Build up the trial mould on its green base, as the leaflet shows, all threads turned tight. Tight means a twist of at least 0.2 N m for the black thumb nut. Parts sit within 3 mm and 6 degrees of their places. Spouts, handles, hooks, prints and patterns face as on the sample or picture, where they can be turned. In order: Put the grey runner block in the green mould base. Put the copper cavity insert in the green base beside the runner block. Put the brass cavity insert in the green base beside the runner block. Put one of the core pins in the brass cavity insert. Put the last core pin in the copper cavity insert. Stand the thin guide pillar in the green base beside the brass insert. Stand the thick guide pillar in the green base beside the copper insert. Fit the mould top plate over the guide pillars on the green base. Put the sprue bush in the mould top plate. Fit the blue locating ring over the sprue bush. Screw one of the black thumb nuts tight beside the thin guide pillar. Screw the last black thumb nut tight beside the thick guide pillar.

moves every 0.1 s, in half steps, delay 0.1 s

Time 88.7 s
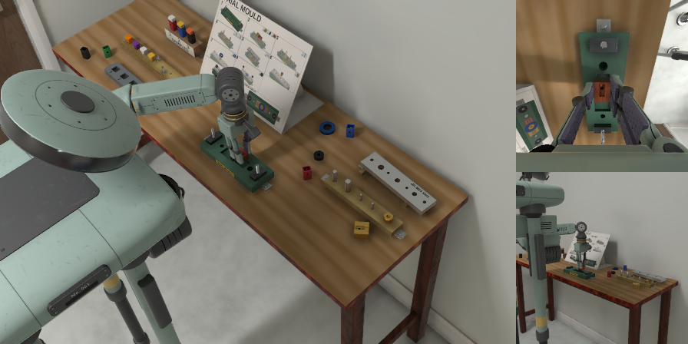C550 R457844555501600500425500434026e367792544

R502506500
hold
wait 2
R500500500
R500502500
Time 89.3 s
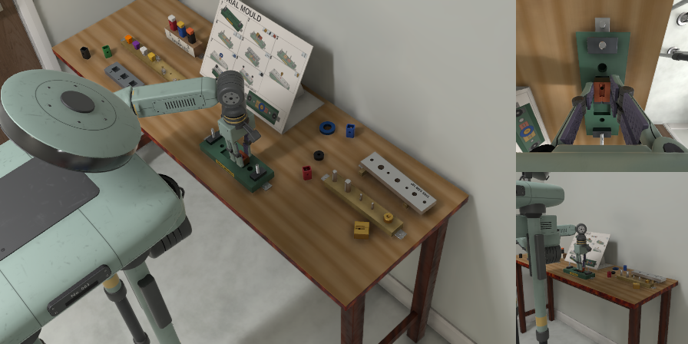C550 R457846555500600500425500434026e367793544

R500506500500500502500
R500508500
R500508500
R500508500
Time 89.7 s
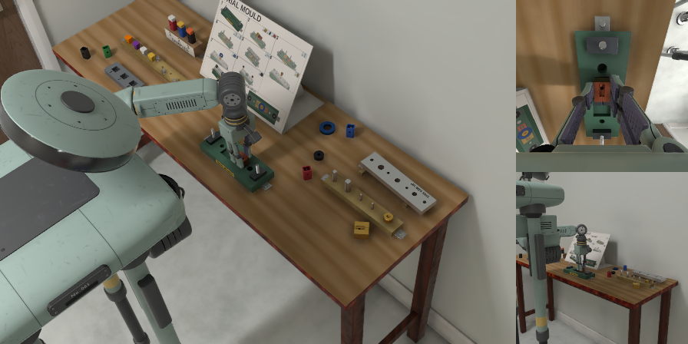C550 R457848555499600500425499434026e368793544

R500508500
R500510500
R500510500
R500510500
